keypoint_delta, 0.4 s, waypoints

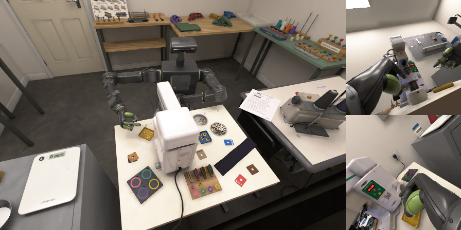R -157 657 532, 95 17 -27, -27 0 -96, 0, tips 21 44 80, 17 48 125, 6 44 74, -10 40 66, -22 39 60. L 1 688 654, -28 17 -95, -2 98 18, 4, tips 15 -33 124, 15 -61 126, 7 -43 71, -10 -40 65, -22 -40 58. Base. Camera 1515, 3 73 68, 100 -4 0

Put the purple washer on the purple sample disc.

R500499500t500500500i500500500m500500501r500500500l500500500 L556420510508589546510590521t500501500i500499500m500500503r500500500l500501502 B500500500
